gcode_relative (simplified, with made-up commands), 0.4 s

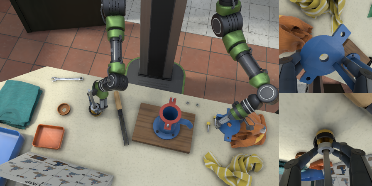R 528 -242 55, 39 -25 -88, 57 82 2, 33, tips 0 -25 144, 12 25 146, -12 24 146. L 550 370 160, 12 -17 -98, 48 -85 20, 66, tips 0 43 143, 12 -41 145, -12 -38 145. Camera 1038 64 1277, -45 -8 -89, -18 98 1

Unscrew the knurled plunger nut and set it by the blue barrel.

T1 G91 G1 X-0.9 Y-1.3 Z0.6 A0.1 B-0.4 C39.6 S17.8
T2 G91 G1 X0.1 Y0.0 Z0.0 A0.0 B0.0 C0.0 S51.4
